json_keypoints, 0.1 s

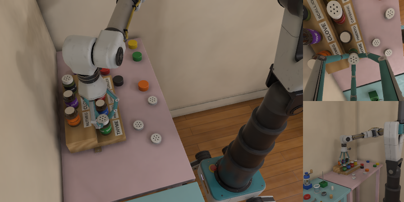R 588 -109 104, -2 2 -100, -67 74 3, 32, tips 0 -22 198, 20 12 199, -20 12 199. Base. Camera 528 386 796, -14 -60 -79, -97 22 0
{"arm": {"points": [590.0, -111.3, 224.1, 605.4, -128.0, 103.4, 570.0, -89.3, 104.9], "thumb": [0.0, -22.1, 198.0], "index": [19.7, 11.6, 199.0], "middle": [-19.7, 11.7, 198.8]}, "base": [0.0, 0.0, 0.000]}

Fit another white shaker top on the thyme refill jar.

{"arm": {"points": [590.5, -112.1, 216.8, 600.4, -123.3, 96.3, 575.1, -95.7, 97.5], "thumb": [0.0, -1.4, 191.6], "index": [-12.4, -5.4, 185.1], "middle": [12.1, -4.5, 184.9]}, "base": [-0.1, 0.0, 0.000]}
